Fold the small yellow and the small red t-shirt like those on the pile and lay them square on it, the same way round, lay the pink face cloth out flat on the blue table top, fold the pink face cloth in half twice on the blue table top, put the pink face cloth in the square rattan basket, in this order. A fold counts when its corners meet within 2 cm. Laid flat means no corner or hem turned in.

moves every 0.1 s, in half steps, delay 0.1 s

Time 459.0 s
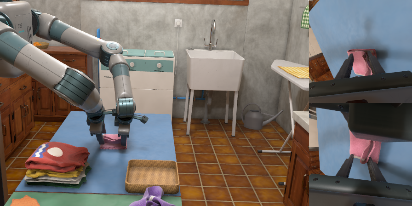C517 R446668637506579560497561421048e440575521 L471668636493580560497560420048e452572666

R498502478484500500500 L497502474482500500500
R498502476482500500500 L497502472480500500500
R499502474482500500500 L497502472478500500500
R499500474482500500500 L499502472478500500500
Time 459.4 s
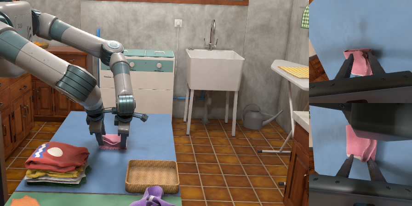C517 R446668634506584554497554416048e442572522 L471668632493585553497553415048e452572668

R497500474482500500500 L499502470478500500500
R497502470480500500500 L499502470478500500500
R499502466480500500500 L497502470478500498500
R498500460480500500500 L497502470478500498500
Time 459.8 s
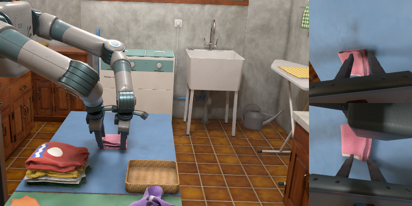C517 R446668629506589546497546411048e444568524 L471669627493590543497542410048e453571672

R498500458482500500500e513466509 L497500472480500500500
R498496460482500500500e513466511 L499500470478500500500
R498488464482500500500 L499498470478500500500
R497476474480500500500 L500486476480500500500
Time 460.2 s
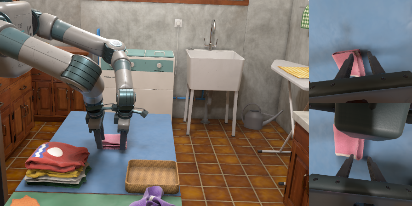C517 R446669623506593537497537407048e446564525 L471669622494595532497532405048e454571676

R498466482480500500500 L498472480484500500500
R497460490480500500500 L498458484486500499500
R497456492482500500500 L497450488488500499500
R497458494484500500500 L497450492490500499500
